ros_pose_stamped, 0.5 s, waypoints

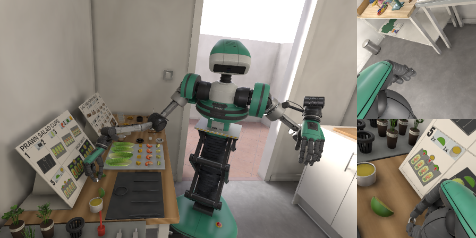R 638 -416 824, 15 34 -93, 93 -38 1, 1, tips 15 33 124, 16 56 126, 6 44 71, -10 40 63, -21 39 57. L 371 386 1064, 0 0 -100, -100 0 0, 96, tips 15 12 123, 21 -106 124, 4 -106 125, -13 -107 122, -28 -104 102. Base. Camera 1182 157 1397, -88 -33 -33, -38 92 10
right_pose: {position: {x: 0.6376, y: -0.4160, z: 0.8236}, orientation: {x: -0.814, y: -0.548, z: -0.163, w: 0.102}}
right_gripper: {position: 0.0014}
right_thumb: {thumb_x: 0.0146, thumb_y: 0.0334, thumb_z: 0.1243}
right_index: {index_x: 0.0160, index_y: 0.0559, index_z: 0.1261}
right_middle: {middle_x: 0.0062, middle_y: 0.0437, middle_z: 0.0707}
right_ring: {ring_x: -0.0095, ring_y: 0.0400, ring_z: 0.0632}
right_little: {little_x: -0.0208, little_y: 0.0391, little_z: 0.0572}
left_pose: {position: {x: 0.3712, y: 0.3856, z: 1.0638}, orientation: {x: 0.707, y: -0.707, z: 0.000, w: 0.001}}
left_gripper: {position: 0.0960}
left_thumb: {thumb_x: 0.0151, thumb_y: 0.0120, thumb_z: 0.1231}
left_index: {index_x: 0.0211, index_y: -0.1057, index_z: 0.1242}
left_middle: {middle_x: 0.0040, middle_y: -0.1062, middle_z: 0.1253}
left_ring: {ring_x: -0.0125, ring_y: -0.1069, ring_z: 0.1215}
left_little: {little_x: -0.0281, little_y: -0.1044, little_z: 0.1022}
base: {forward: 0.0000, left: 0.0000, turn_left: 0.000}

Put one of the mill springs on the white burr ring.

right_pose: {position: {x: 0.5449, y: -0.4600, z: 0.8729}, orientation: {x: -0.834, y: -0.517, z: -0.165, w: 0.096}}
right_gripper: {position: 0.0005}
right_thumb: {thumb_x: 0.0150, thumb_y: 0.0411, thumb_z: 0.1225}
right_index: {index_x: 0.0171, index_y: 0.0484, index_z: 0.1239}
right_middle: {middle_x: 0.0062, middle_y: 0.0438, middle_z: 0.0667}
right_ring: {ring_x: -0.0095, ring_y: 0.0410, ring_z: 0.0601}
right_little: {little_x: -0.0206, little_y: 0.0401, little_z: 0.0545}
left_pose: {position: {x: 0.3707, y: 0.3857, z: 1.0640}, orientation: {x: 0.707, y: -0.707, z: 0.000, w: 0.000}}
base: {forward: 0.0001, left: 0.0001, turn_left: 0.000}
